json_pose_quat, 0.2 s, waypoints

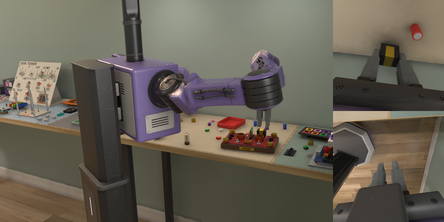R 391 -290 183, 0 0 -100, 59 -81 0, 16. L 578 470 42, 27 12 -96, -41 91 0, 35. Base. Camera -509 -1185 600, 48 83 -28, 86 -51 -5
{"right": {"position": [0.391, -0.290, 0.183], "rotation": [0.000, -0.951, -0.310, 0.000], "gripper": 0.016}, "left": {"position": [0.578, 0.470, 0.042], "rotation": [0.145, -0.209, 0.966, 0.032], "gripper": 0.035}, "base": [0.000, 0.000, 0.000]}

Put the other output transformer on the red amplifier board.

{"right": {"position": [0.390, -0.290, 0.184], "rotation": [-0.001, -0.952, -0.306, -0.001]}, "left": {"position": [0.576, 0.389, 0.102], "rotation": [0.146, -0.212, 0.966, 0.033], "gripper": 0.025}, "base": [0.000, 0.000, -0.001]}
